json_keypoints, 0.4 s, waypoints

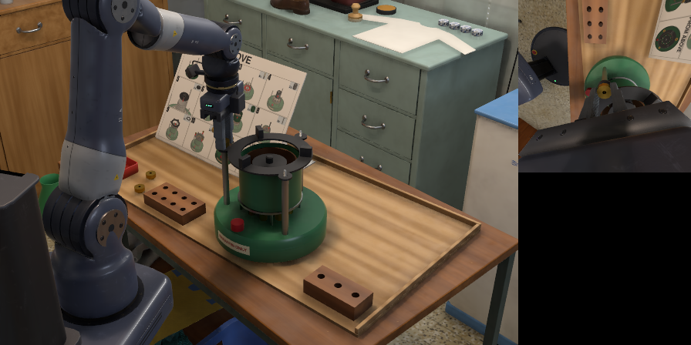R 445 -102 228, 0 1 -100, 100 -10 0, 24. Base. Camera -803 -616 946, 81 28 -51, 32 -95 -2
{"arm": {"points": [445.1, -103.2, 347.5, 423.3, -100.3, 227.6, 466.8, -104.6, 227.5]}, "base": [0.0, 0.0, 0.000]}

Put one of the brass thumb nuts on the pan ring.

{"arm": {"points": [444.2, -102.3, 347.1, 433.3, -85.3, 227.2, 453.1, -119.3, 227.0]}}
